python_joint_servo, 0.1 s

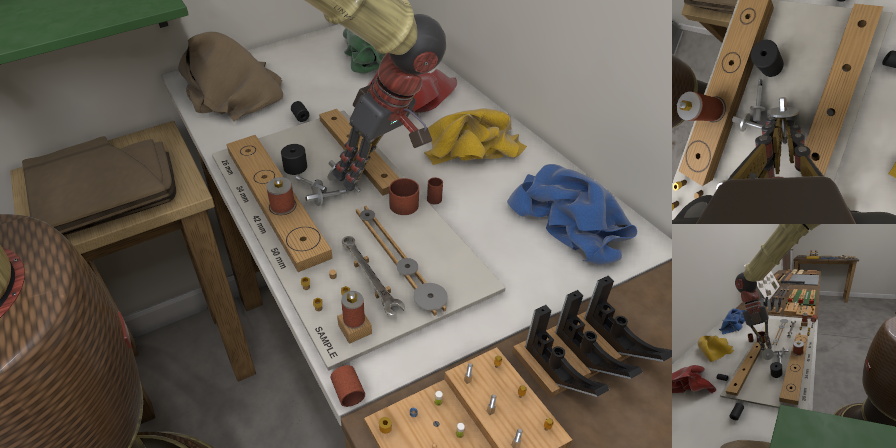R joints 1 38 30 65 17 66 -120, 644 68 40, -31 27 -91, 91 36 -20, 7. Torso joints 250. Base. Camera 310 -681 705, 27 67 -69, 90 -43 -7
arm.servo_j([0.011, 0.670, 0.523, 1.131, 0.298, 1.155, -2.092])
arm.gripper.move(0.007)
torso.move(0.250)
base.move(0.000, 0.000, 0.000)

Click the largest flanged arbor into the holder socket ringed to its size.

arm.servo_j([0.013, 0.661, 0.520, 1.134, 0.296, 1.163, -2.091])
arm.gripper.move(0.000)
